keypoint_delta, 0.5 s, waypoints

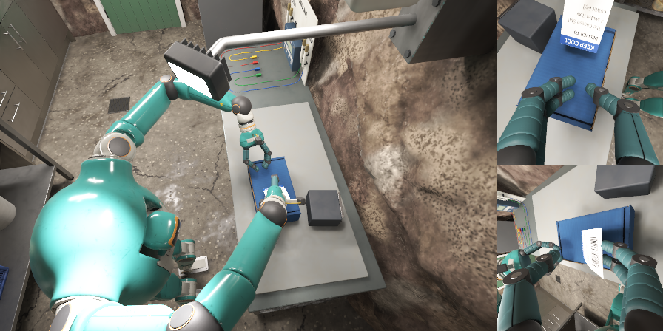R 71 788 364, 15 77 62, 12 61 -78, 60, tips 0 -39 145, 12 38 147, -12 38 147. L 16 854 504, 28 76 -58, -91 1 -42, 15, tips 0 17 146, 12 -15 147, -12 -16 147. Base. Camera 1005, -3 86 51, 100 3 0

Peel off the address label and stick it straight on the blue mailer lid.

R493515573503500497506495505t500500500i500500499m500501500 L491498526494501499502501502t500500500i500500500m500500500 B500500500
